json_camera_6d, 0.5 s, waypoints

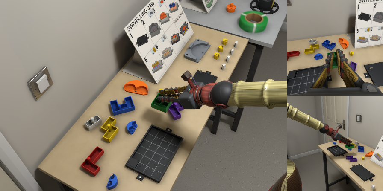R 76 5 1139, -61 3 79, 61 -62 50, 11. Base. Camera 1014, -5 -65 -75
{"arm": {"position": [0.076, 0.005, 1.139], "rotation": [-0.502, -0.784, -0.364, 0.608, -0.620, 0.496], "gripper": 0.011}, "base": [0.000, 0.000, 0.000]}

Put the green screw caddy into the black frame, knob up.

{"arm": {"position": [0.024, 0.161, 1.035], "rotation": [-0.504, -0.781, -0.368, 0.608, -0.624, 0.490], "gripper": 0.000}, "base": [0.000, 0.000, 0.000]}
